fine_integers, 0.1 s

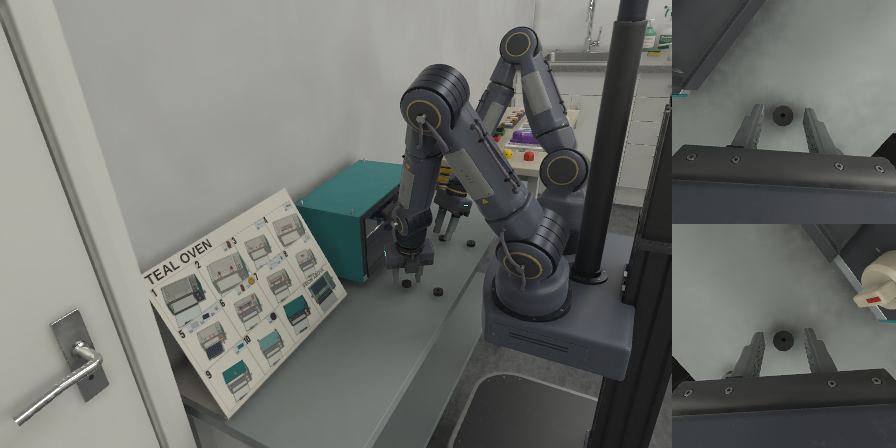R 359 -138 -3, 20 28 -94, 82 -57 0, 44. L 357 124 -3, 20 -28 -94, -82 -57 0, 45. Base. Camera -62 1040 667, 50 -74 -45, -85 -52 -9
35892,-13778,-330,-26082,-13656,-4614,4404,35686,12421,-309,26109,-13581,4661,4465,0,0,0

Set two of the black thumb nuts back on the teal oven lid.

35811,-13854,-1308,-26093,-13651,-4608,4404,35664,12487,-1202,26119,-13572,4668,4465,-5,-9,-3
